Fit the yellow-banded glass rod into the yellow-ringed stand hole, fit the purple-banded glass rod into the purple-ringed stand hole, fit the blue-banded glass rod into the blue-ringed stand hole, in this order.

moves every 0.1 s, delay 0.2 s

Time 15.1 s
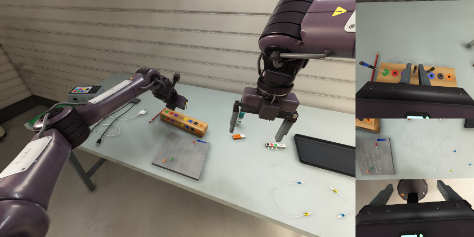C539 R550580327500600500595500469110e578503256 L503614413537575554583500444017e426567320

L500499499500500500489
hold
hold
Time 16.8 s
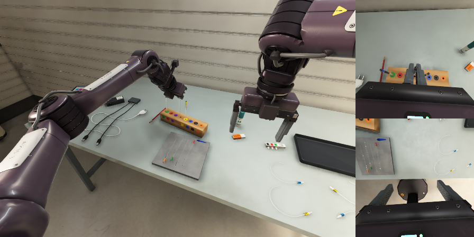C539 R550579327500600500595500469110e578503256 L500599415537575554583500444005e427559321

L495499502
hold
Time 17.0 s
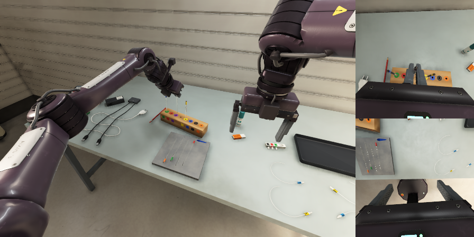C539 R550579327500600500595500469110e579503256 L498599417537576554583500444005e427558321

L500498498
hold
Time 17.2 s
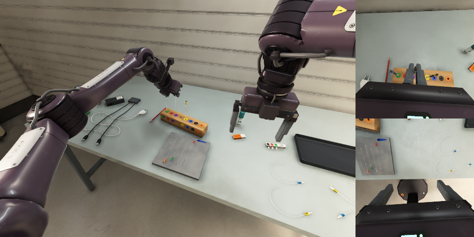C539 R550579327500600500595500469110e578503256 L497599417537575554583500444005e427558321

L500501499
L501508499
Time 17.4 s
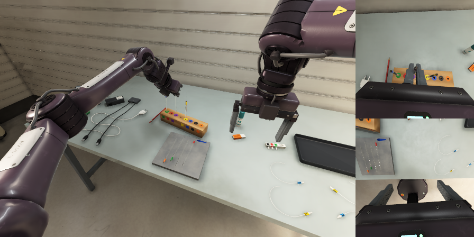C539 R550579327500600500595500469110e578503256 L497598417537575554583500444005e427558321

L501516498
L501515498
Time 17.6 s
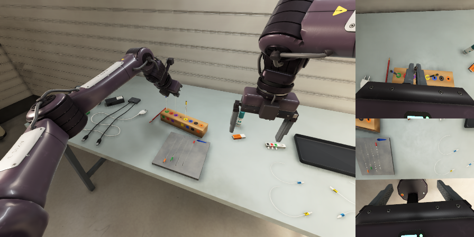C539 R550579327500600500595500469110e578503256 L497599418537575554583500444005e427558321

L500511498
hold
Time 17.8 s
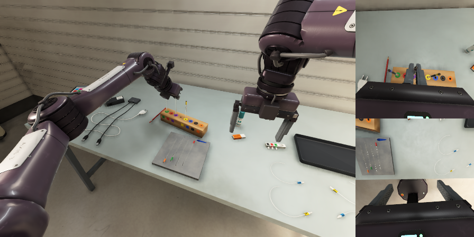C539 R550579327500600500595500469110e578503256 L497603417537576554583500444005e427560321

hold
hold
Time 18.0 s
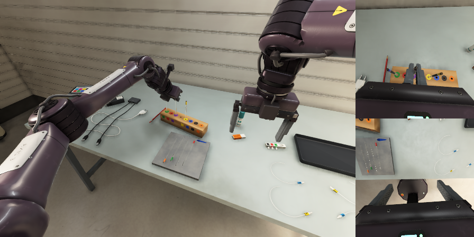C539 R550579327500600500595500469110e578503256 L497605417537575554583500444005e426561320

L500511499
L500522499
